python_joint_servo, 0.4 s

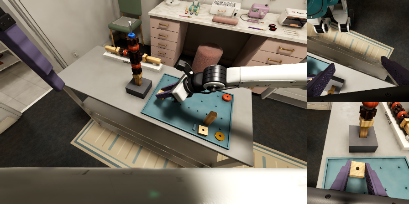R joints 90 44 -111 114 -120 32 31, 493 -37 828, 39 55 -74, 82 -57 0, 37. L joints 145 63 -106 122 128 -106 66, 300 270 1084, 0 0 -100, -11 99 0, 128. Torso joints 300. Camera 142 0 1258, 57 0 -82, 0 -100 0
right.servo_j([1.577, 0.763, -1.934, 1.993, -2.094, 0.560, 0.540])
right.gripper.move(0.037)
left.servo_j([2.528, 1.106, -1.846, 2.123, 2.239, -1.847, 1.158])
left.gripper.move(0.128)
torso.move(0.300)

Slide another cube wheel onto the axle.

right.servo_j([1.790, 0.723, -1.879, 1.937, -1.638, 0.638, 0.237])
right.gripper.move(0.000)
left.servo_j([2.527, 1.107, -1.846, 2.124, 2.239, -1.847, 1.159])
